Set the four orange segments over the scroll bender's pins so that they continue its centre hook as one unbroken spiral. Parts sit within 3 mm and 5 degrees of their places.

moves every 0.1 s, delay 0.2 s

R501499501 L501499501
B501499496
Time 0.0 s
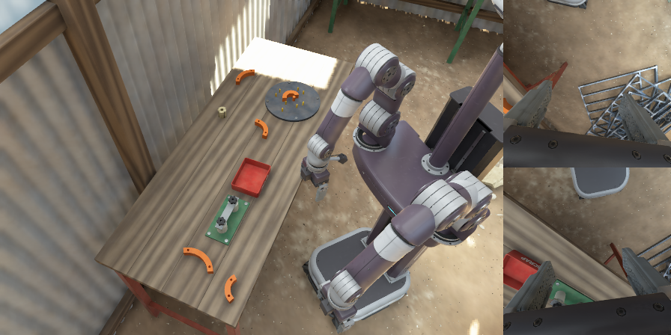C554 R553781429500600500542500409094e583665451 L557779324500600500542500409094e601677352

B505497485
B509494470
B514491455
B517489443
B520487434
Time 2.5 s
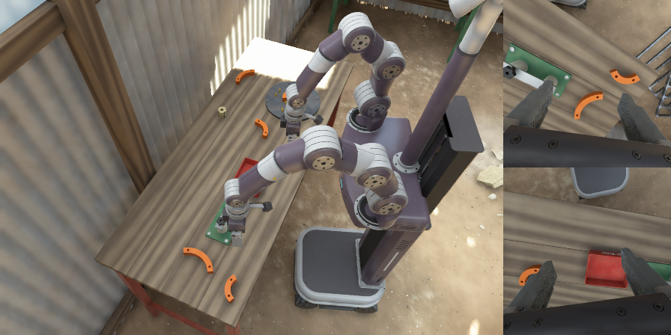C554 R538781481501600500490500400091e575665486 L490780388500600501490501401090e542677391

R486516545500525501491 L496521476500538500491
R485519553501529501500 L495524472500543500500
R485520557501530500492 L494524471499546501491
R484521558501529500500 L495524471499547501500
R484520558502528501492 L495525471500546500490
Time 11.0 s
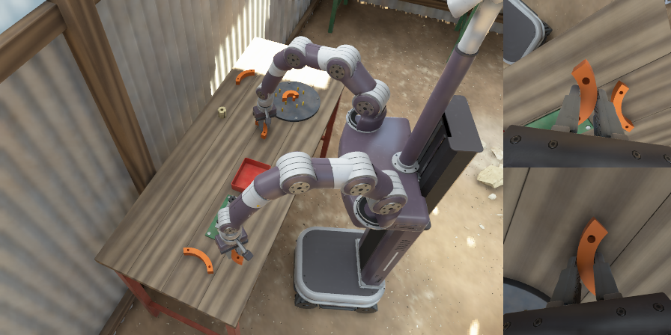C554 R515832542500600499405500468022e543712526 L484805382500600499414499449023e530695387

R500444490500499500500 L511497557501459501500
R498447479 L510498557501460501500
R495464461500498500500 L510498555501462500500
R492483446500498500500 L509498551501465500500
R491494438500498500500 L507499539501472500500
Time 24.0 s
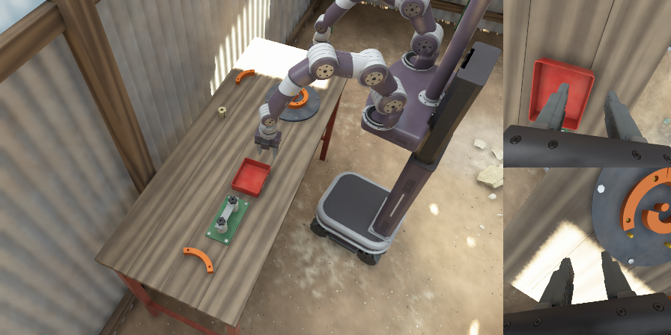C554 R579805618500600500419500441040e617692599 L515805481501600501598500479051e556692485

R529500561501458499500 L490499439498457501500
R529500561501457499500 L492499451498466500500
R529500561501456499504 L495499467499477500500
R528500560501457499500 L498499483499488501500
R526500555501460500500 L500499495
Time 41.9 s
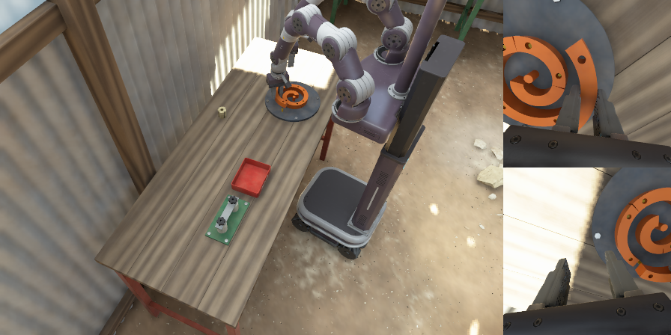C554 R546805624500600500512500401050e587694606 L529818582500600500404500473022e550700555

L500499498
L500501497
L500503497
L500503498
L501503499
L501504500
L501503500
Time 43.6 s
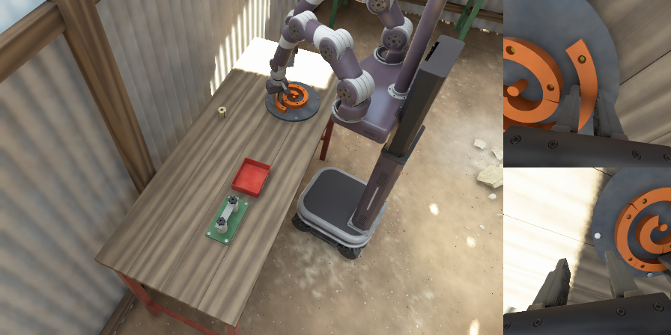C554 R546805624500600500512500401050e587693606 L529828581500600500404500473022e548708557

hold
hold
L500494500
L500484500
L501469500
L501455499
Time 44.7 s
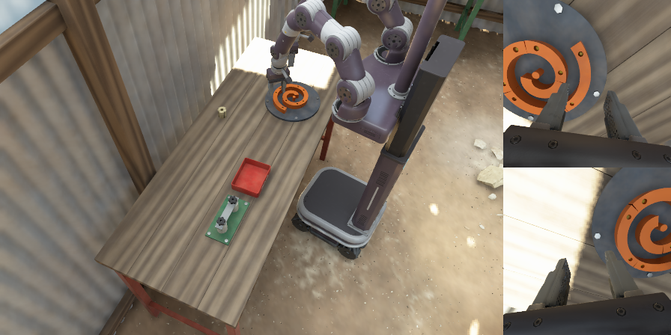C554 R546805624500600500512500401050e587694606 L528807577499600501404500473050e552690549

hold
L501499497
hold
hold
hold
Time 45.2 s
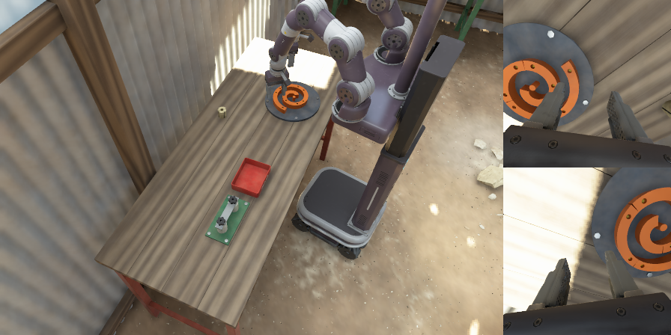C554 R546805624500600500512500401050e587694606 L527803568500600500404500473060e551685543

hold
hold
hold
hold
hold
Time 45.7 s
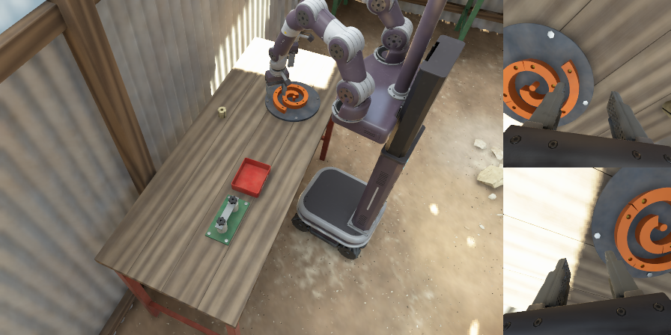C554 R546805624500600500512500401050e587694606 L527803568500600500404500473060e551685543

hold
hold
hold
hold
hold
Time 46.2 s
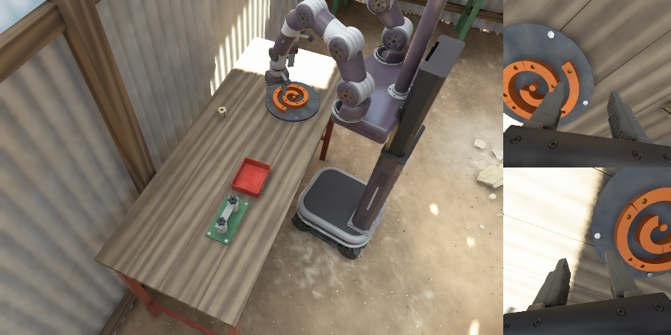C554 R546805624500600500512500401050e587694606 L527803568500600500404500473060e551685543

done
